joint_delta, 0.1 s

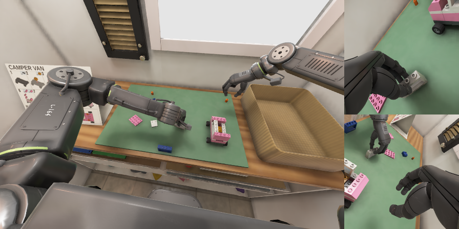R joints 106 47 -110 79 134 -62 -61, 568 -198 184, 0 0 -100, 16 99 0, 28, tips 13 18 104, 20 59 105, 5 58 105, -8 33 55, -18 33 50. L joints 90 29 -111 119 40 -66 89, 465 18 52, 0 0 -100, -96 30 0, 12, tips 13 -26 105, 20 -51 106, 5 -51 106, -8 -34 55, -18 -33 50. Torso joints 675. Base. Head 8 51. Camera 129 10 538, 62 9 -78, 15 -99 0

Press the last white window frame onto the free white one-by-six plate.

R500500500500500500500488t501507499i500497499m500498499r499500499l500500499 L499500500500499500500488t502481492i499509496m500508496r500500497l501500499 B500500500 E499500
